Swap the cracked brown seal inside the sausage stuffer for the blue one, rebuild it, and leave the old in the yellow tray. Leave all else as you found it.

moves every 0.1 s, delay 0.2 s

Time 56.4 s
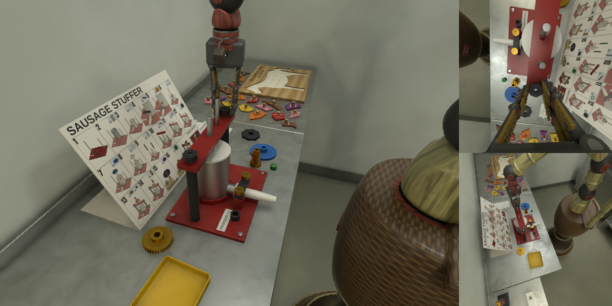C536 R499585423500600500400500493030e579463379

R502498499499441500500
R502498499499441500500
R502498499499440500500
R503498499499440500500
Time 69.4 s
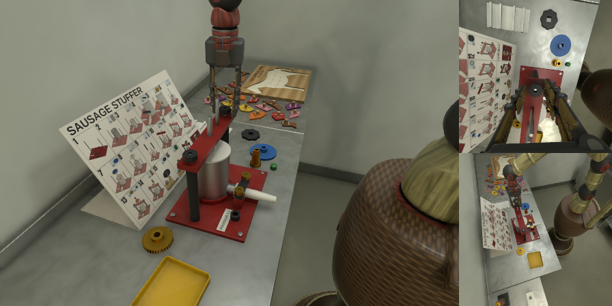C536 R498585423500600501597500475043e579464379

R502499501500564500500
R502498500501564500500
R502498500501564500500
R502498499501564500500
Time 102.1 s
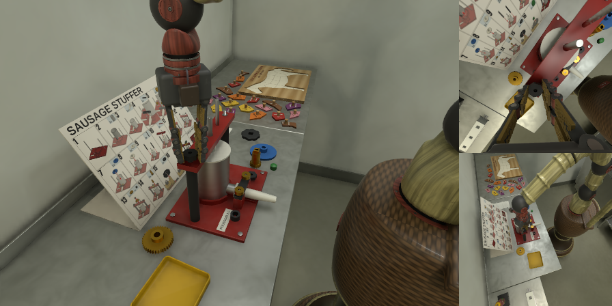C536 R481585368500600500589500545030e572464361

R502498501499457500500
R502498501499479500500
hold
hold
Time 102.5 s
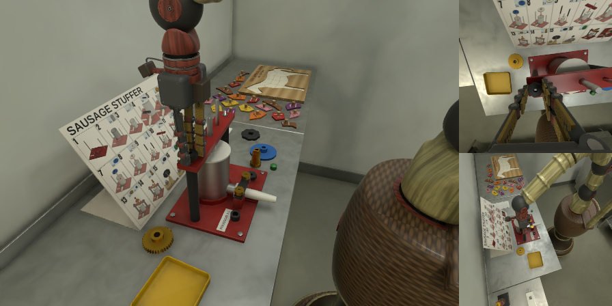C536 R481585368500600501531499595030e572464361

R502498501499501500512
hold
hold
hold
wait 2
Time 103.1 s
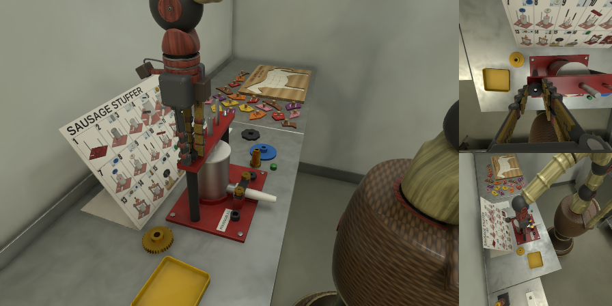C536 R481585368500600501530499595031e572464361

R502498500500500500500
hold
hold
R501498500500518500500
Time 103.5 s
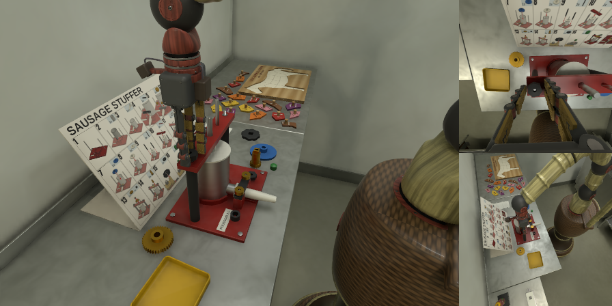C536 R481585368501600500530500595042e572464361

R501498501500542500500
R502498501501559500500
R502499500501563500500
R502499499501564500500
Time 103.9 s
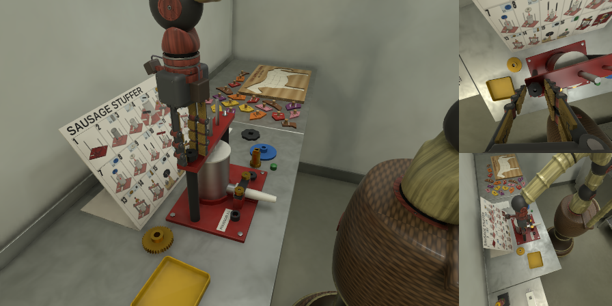C536 R481585368501600500571499571042e572464361

R501498500501564500500
R501498501501564500500
R502498501501564500500
R502499500500564500500
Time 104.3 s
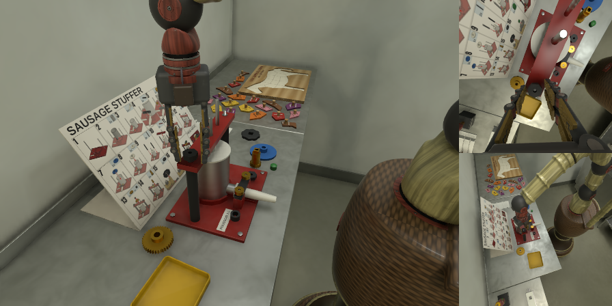C536 R481585368501600500599499489042e572464361

R502498500500564500500
R502498500501564500500
R502498500501564500500
R502498500501564500500
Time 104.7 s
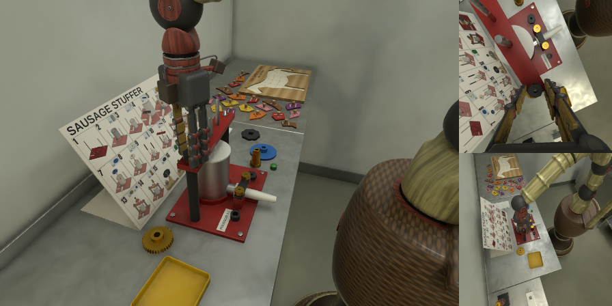C536 R481585368501600500553499415042e572464361

R501498501500564500500
R501498501500564500500
R501499500501564500500
R502499500501564500500
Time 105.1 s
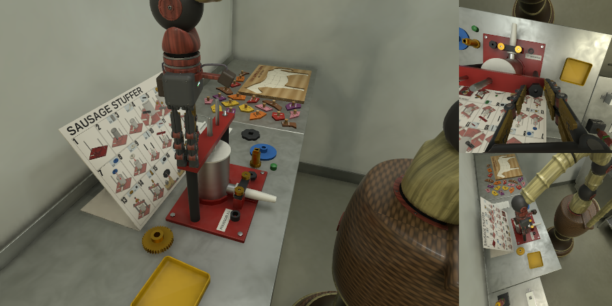C536 R481585368501600499478499403042e572464361

R502498500501564500500
R502498500500564500500
R502498500500564500500
R502498501500564500500
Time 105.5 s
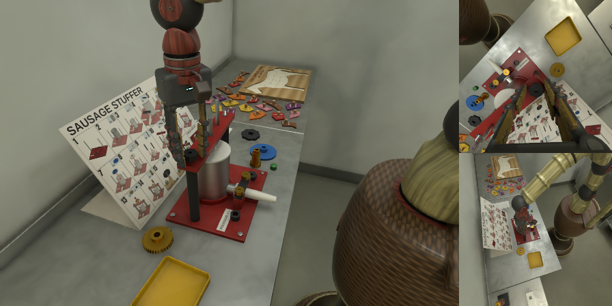C536 R481585368500600500406500467042e572464361

R501498501501563500500
R501498500501563500500
R501498499501564500500
R502498500501564500500
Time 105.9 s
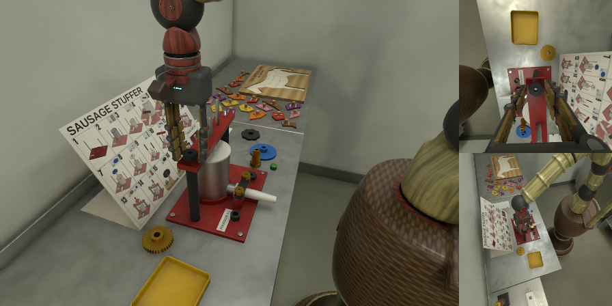C536 R481585368500600500415500553042e572464361

R502498501501563500500
R502498501500546500500
R501498500500522501500
hold
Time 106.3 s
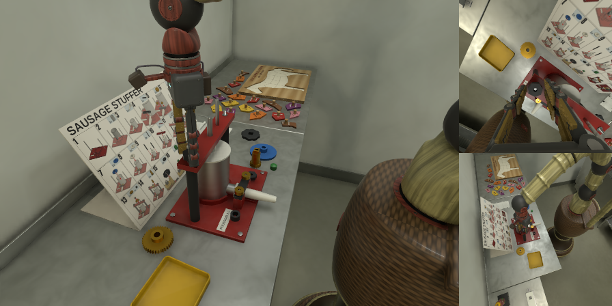C536 R481585368501600500481500598042e572464361

R502499500500500500500
hold
hold
R501498500500500500479
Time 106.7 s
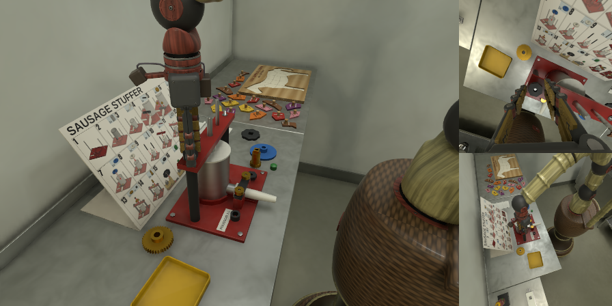C536 R481585368500600500486500599042e572464361

hold
hold
hold
hold
hold
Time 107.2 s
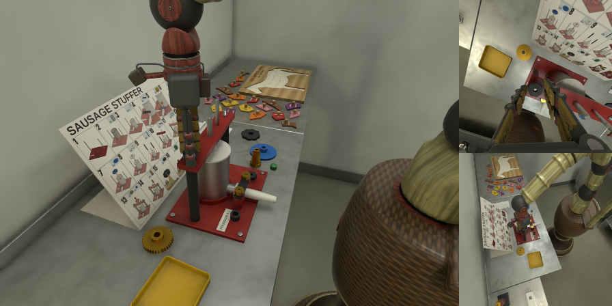C536 R481585368501600500486500599035e572464361

hold
hold
R502498501500493501500
R502498501500472501500
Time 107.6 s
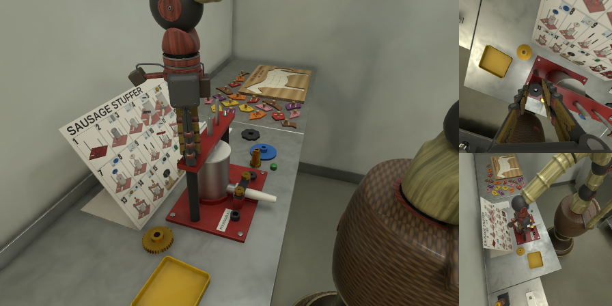C536 R481585368501600500486500599031e572464361

R502498501500452500500
R502498501500442500500
R502498501499441500500
R502498501499441500500
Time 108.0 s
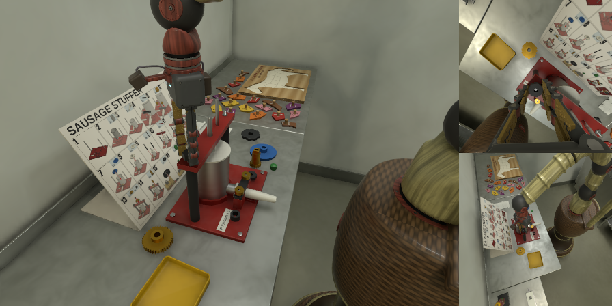C536 R481585368500600500453500588030e572464361

R502498501499440500500
R502498501499440500500
R502498500499441500500
R502498500499441499500
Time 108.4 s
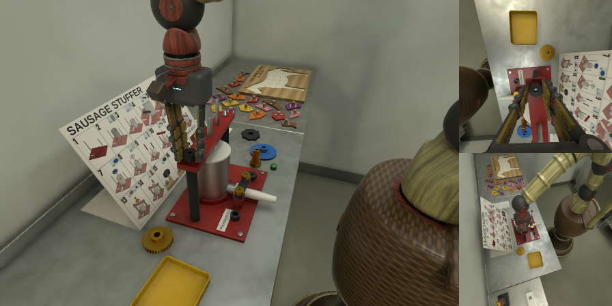C536 R481585368500600500403500525030e573464361

R502498500499440499500
R502498500499440499500
R503498500499441499500
R503498500499441500500
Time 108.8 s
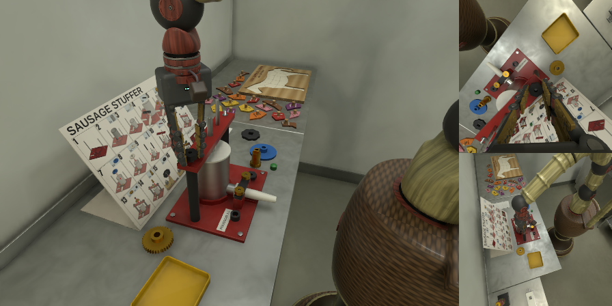C536 R481585368500600500423500436030e572464361

R503498500499441500500
R503498500499440499500
R504498500499440499500
R504498500499440499500
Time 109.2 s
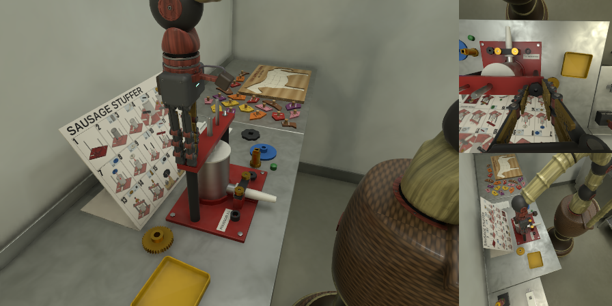C536 R480585368500600500484500401030e573464361

R504498500499441499500
R504498501499441499500
R504498501499441499500
R504498501499440499500
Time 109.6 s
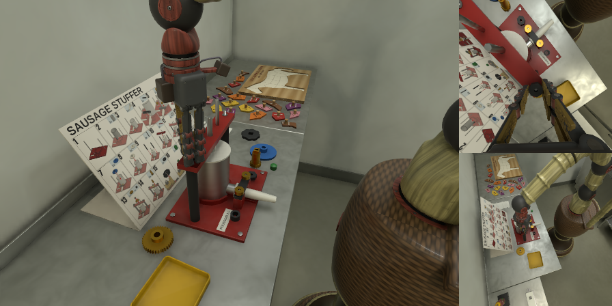C536 R480585368500600501570501429030e573464361

R504498501499440499500
R504498501499440499500
R503498502500441499500
R503498502500441499500
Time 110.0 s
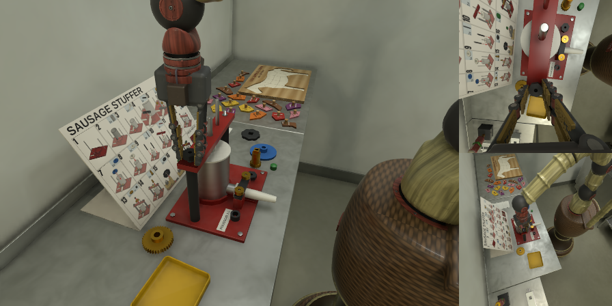C536 R480585368499600500600501505030e573464361

R503498502500441499500
R503498502500440499500
R503498502500447499500
R502498502500468500500
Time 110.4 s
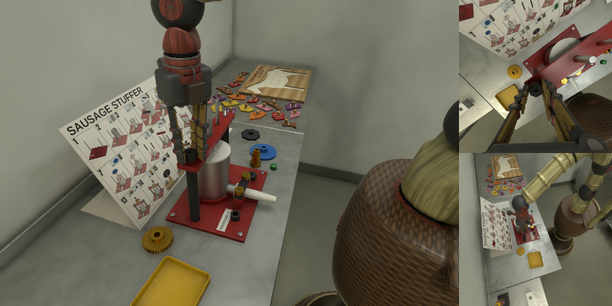C536 R481585368500600500572501570030e573464361

hold
R502498502
hold
hold
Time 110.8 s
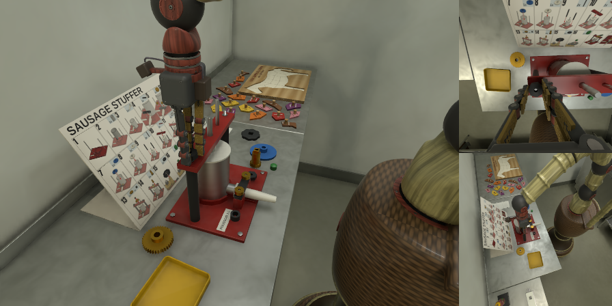C536 R481585368500600500530500595030e573464361

R502498500500500500500
hold
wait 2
R502498500500500500500
hold
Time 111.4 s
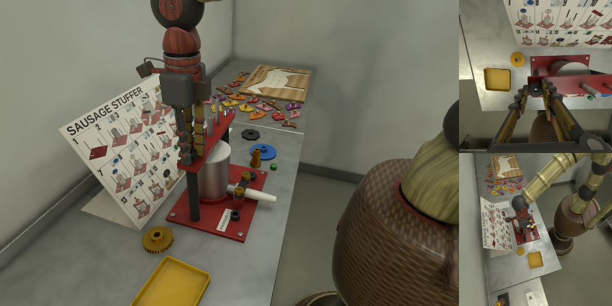C536 R481585368500600500529500596030e573464361

hold
hold
R502498500500500500512
hold
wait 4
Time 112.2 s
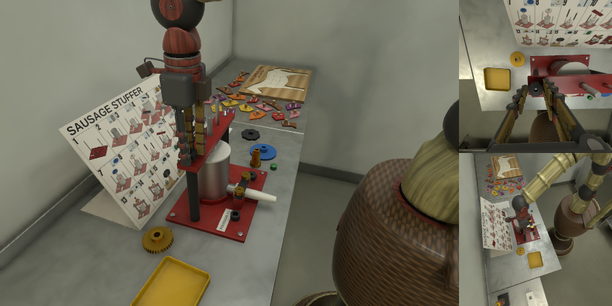C536 R481585368500600500529500596040e573464361

R501499500500502500500
R501498501500518500500
R502498502501539500500
R502498502501554500500
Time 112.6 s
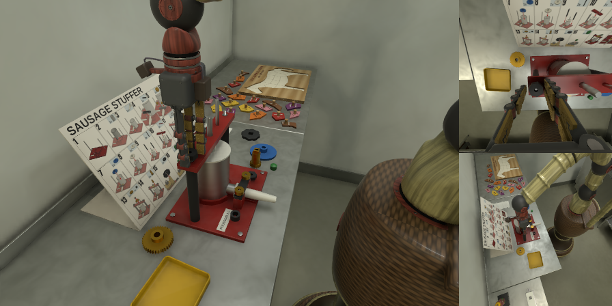C536 R481585368500600500538500593042e572464361

R502498501501560500500
R502498500500563500500
R502498500500564500500
R502499501501564500500
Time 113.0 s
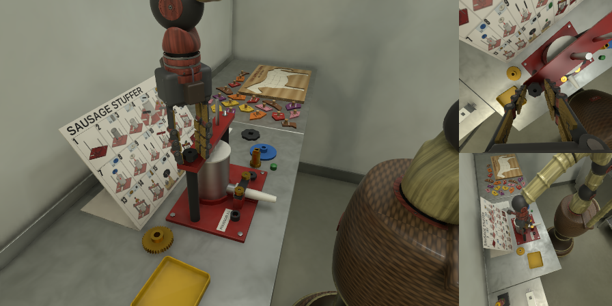C536 R481585368500600500593500537042e572464361

R501498501501564500500
R501498500501564500500
R502498500500564500500
R502499500500564500500
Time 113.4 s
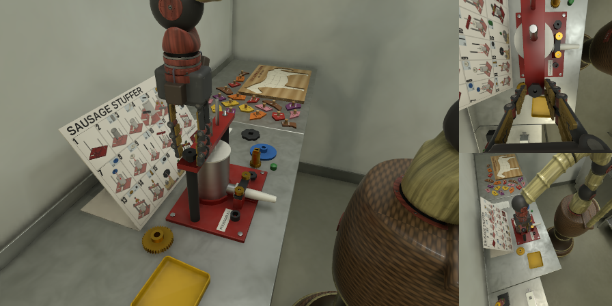C536 R481585368500600500587500450042e572464361

R502498501500564500500
R501498500501564500500
R501498500501564500500
R502498500500563500500
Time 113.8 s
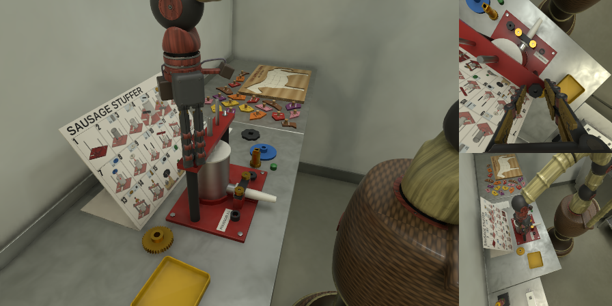C536 R481585368500600500526500403042e572464361

R502498500500563500500
R502498501500564500500
R502499500501564500500
R502498500501564500500
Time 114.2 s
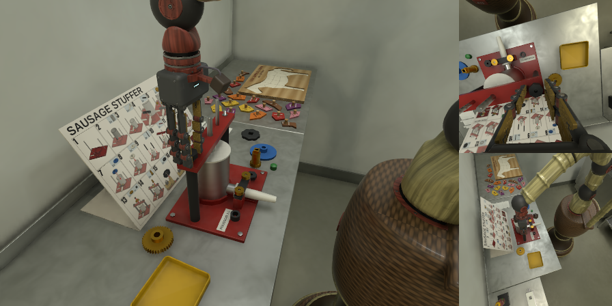C536 R481585368500600500433500426042e572464361

R502498500500564500500
R501498500500564500500
R501499501500564500500
R501498500501564500500
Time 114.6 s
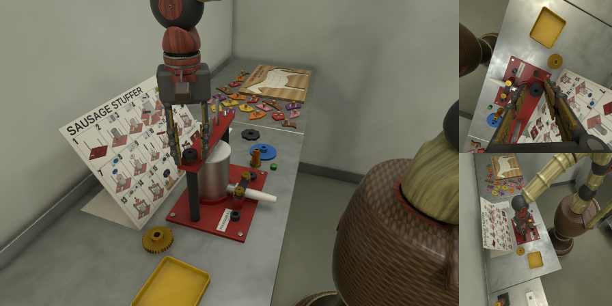C536 R481585368500600499400500507042e572464361

R502498500501564500500
R502498500501564500500
R502498500501564500500
R501498501500550500500
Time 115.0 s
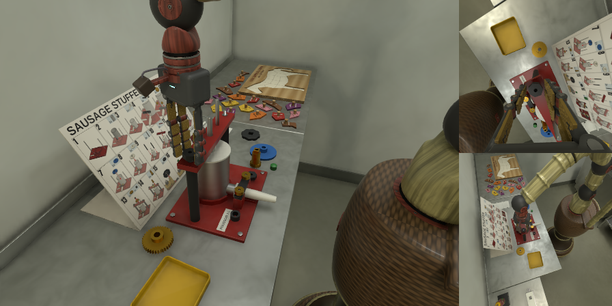C536 R481585368500600500443500582042e572464361

R501498500500527500500
hold
R502499500
hold
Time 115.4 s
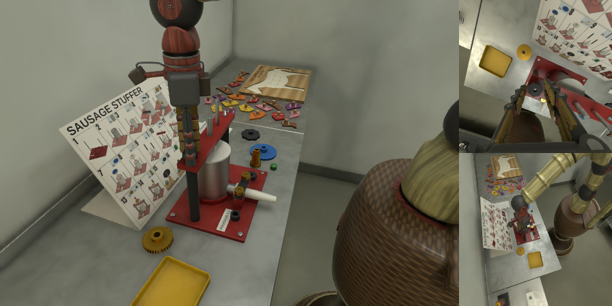C536 R481585368501600500486500599042e572464361

hold
hold
R502498500500500501479
hold
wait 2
